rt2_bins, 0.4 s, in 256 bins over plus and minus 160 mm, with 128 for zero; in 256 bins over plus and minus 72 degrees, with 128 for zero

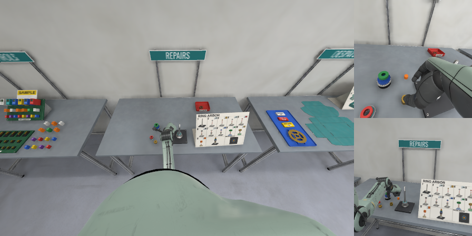R 650 -104 102, 33 25 -91, 64 -76 2, 28, tips 20 24 149, 20 89 150, 8 53 90, -14 49 80. Base. Head -18 51. Camera 102 -23 954, 60 -20 -78, -31 -95 0

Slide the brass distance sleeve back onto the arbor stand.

0 130 136 91 128 128 129 194 128 128 128 128 128 128 128 128 128 128 128 128 128 128 128 128 128
